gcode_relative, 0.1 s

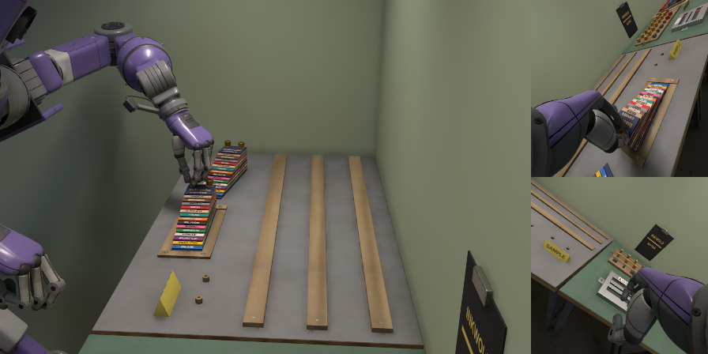R 348 -431 124, 0 0 -100, 100 0 0, 16, tips 17 25 107, 17 69 108, 6 44 74, -10 40 66. L 452 167 80, 1 0 -100, -85 53 -1, 6, tips 18 -36 124, 24 -60 126, 6 -54 124, -10 -41 57. Base. Camera 706 -1086 558, -7 93 -35, 100 8 0

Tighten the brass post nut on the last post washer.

T1 G91 G1 X0.0 Y0.0 Z0.0 A0.0 B0.0 C0.0 S16.1
T2 G91 G1 X0.6 Y-0.1 Z0.5 A-0.1 B0.0 C-7.1 S0.0
T2 M100 (thumb) -1.3 1.7 0.6
T2 M100 (middle) 0.7 -1.6 1.0
T2 M100 (ring) -0.5 -0.9 -0.3
